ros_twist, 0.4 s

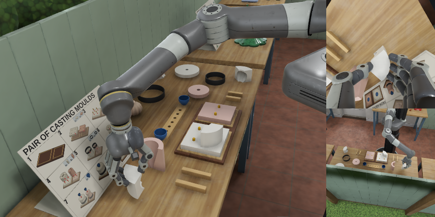R 370 564 943, -1 -3 -100, 22 98 -3, 43, tips 0 -32 175, 30 29 177, 0 34 178, -30 29 177. Base. Camera -278 832 1619, 71 -45 -54, -57 -82 -7

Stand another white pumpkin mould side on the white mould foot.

twist: {linear: {x: 0.044, y: -0.137, z: 0.161}, angular: {x: 0.00, y: 0.00, z: 0.00}}
gripper: {position: 0.028}
thumb: {thumb_x: 0.000, thumb_y: 0.000, thumb_z: 0.000}
index: {index_x: 0.000, index_y: 0.000, index_z: 0.000}
middle: {middle_x: 0.000, middle_y: 0.000, middle_z: 0.000}
ring: {ring_x: 0.000, ring_y: 0.000, ring_z: 0.000}
cmd_vel: {linear: {x: 0.000, y: 0.000}, angular: {z: 0.000}}
